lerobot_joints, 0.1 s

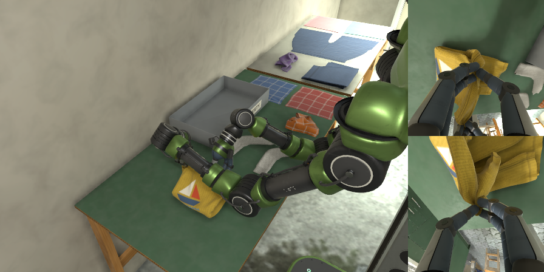R joints -28 19 103 38 -82 144, 515 122 147, 0 25 -97, -28 -93 -24, 0, tips 0 -3 144, 12 11 145, -12 11 146. L joints 1 35 76 51 -98 110, 677 119 137, 2 -18 -98, 12 -97 19, 0, tips 0 8 145, 12 -2 147, -12 -4 146. Torso joints 601. Base. Camera 38 804 1004, 49 -61 -62, -80 -59 -4
{"right_j1.pos": -28.2, "right_j2.pos": 18.8, "right_j3.pos": 102.8, "right_j4.pos": 38.1, "right_j5.pos": -81.9, "right_j6.pos": 144.3, "right_grip.pos": 0, "right_thumb_x.pos": 0.0, "right_thumb_y.pos": -2.6, "right_thumb_z.pos": 144.5, "right_index_x.pos": 11.5, "right_index_y.pos": 10.9, "right_index_z.pos": 145.4, "right_middle_x.pos": -11.5, "right_middle_y.pos": 10.5, "right_middle_z.pos": 146.4, "left_j1.pos": 0.8, "left_j2.pos": 35.1, "left_j3.pos": 75.8, "left_j4.pos": 51.0, "left_j5.pos": -98.2, "left_j6.pos": 110.1, "left_grip.pos": 0, "left_thumb_x.pos": 0.0, "left_thumb_y.pos": 8.2, "left_thumb_z.pos": 145.1, "left_index_x.pos": 11.5, "left_index_y.pos": -2.3, "left_index_z.pos": 147.0, "left_middle_x.pos": -11.5, "left_middle_y.pos": -3.5, "left_middle_z.pos": 146.1, "t1.pos": 601.4, "forward.pos": 0.0, "left.pos": 0.0, "turn_left.pos": 0.0}

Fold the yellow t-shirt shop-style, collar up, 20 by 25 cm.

{"right_j1.pos": -25.1, "right_j2.pos": 16.0, "right_j3.pos": 104.1, "right_j4.pos": 43.2, "right_j5.pos": -79.9, "right_j6.pos": 141.4, "right_grip.pos": 0, "right_thumb_x.pos": 0.0, "right_thumb_y.pos": 24.6, "right_thumb_z.pos": 125.9, "right_index_x.pos": 11.5, "right_index_y.pos": -9.8, "right_index_z.pos": 135.3, "right_middle_x.pos": -11.5, "right_middle_y.pos": -13.6, "right_middle_z.pos": 134.1, "left_j1.pos": -3.3, "left_j2.pos": 35.3, "left_j3.pos": 77.0, "left_j4.pos": 42.8, "left_j5.pos": -98.2, "left_j6.pos": 112.4, "left_grip.pos": 0, "left_thumb_x.pos": 0.0, "left_thumb_y.pos": -21.2, "left_thumb_z.pos": 126.2, "left_index_x.pos": 11.5, "left_index_y.pos": 21.7, "left_index_z.pos": 132.6, "left_middle_x.pos": -11.5, "left_middle_y.pos": 18.4, "left_middle_z.pos": 133.1, "t1.pos": 601.4, "forward.pos": 0.0, "left.pos": -0.1, "turn_left.pos": 0.0}
